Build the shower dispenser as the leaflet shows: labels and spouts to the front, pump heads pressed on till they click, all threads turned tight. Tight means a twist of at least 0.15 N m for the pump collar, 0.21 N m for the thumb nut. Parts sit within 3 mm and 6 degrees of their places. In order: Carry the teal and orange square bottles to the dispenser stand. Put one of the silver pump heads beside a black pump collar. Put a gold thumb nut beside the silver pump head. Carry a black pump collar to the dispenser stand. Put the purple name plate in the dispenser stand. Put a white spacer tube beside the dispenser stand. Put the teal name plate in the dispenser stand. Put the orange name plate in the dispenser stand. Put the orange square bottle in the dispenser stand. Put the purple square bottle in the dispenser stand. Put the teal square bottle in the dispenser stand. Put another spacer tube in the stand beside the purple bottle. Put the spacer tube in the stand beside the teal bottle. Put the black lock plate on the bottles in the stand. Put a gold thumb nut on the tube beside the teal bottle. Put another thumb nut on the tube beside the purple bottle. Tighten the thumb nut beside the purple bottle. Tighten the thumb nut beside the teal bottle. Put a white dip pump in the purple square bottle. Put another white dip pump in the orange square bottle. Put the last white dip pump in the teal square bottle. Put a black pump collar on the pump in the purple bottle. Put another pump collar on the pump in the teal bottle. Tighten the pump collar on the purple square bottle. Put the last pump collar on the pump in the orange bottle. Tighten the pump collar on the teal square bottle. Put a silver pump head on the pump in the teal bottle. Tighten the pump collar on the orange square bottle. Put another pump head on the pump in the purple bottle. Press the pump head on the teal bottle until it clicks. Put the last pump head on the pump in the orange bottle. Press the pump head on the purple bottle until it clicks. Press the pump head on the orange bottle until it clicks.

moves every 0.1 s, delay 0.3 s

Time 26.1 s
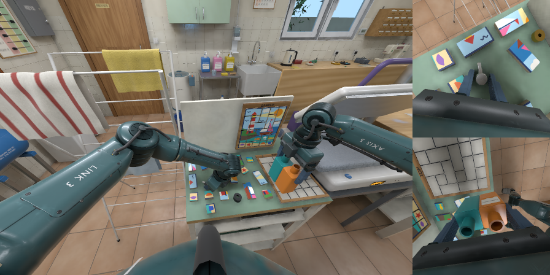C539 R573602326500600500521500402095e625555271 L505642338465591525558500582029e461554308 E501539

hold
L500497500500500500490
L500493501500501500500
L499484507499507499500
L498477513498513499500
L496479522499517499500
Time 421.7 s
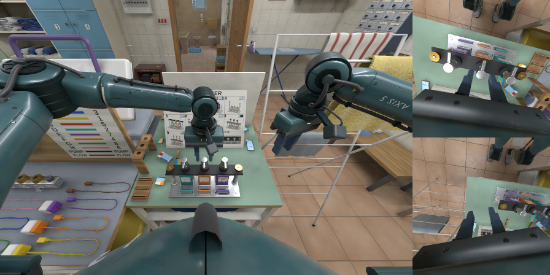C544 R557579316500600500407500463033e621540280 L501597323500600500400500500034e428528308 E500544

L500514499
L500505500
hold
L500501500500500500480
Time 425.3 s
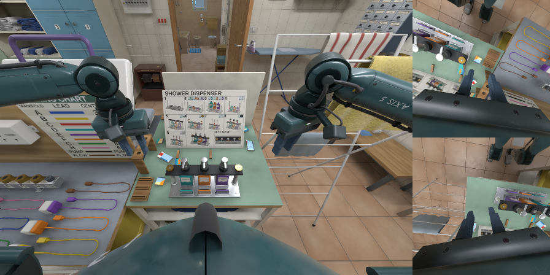C544 R557579316500600500407500463033e621540280 L451579315500600500402500483033e385523280 E500544

hold
hold
hold
hold
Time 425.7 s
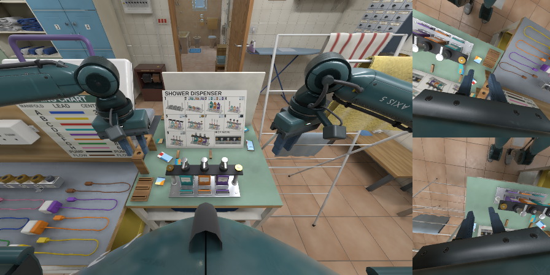C544 R557579316500600500407500463033e621540280 L451579316500600500402500483033e385523280 E500544

hold
hold
hold
hold
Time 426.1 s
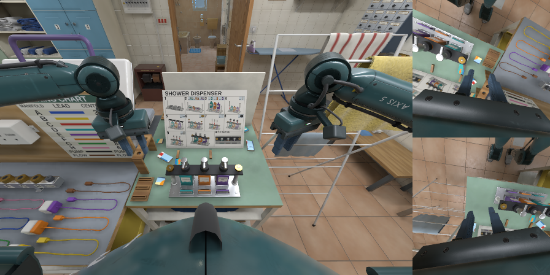C544 R557579316500600500407500463033e621540280 L451579316500600500402500483033e385523280 E500544

done
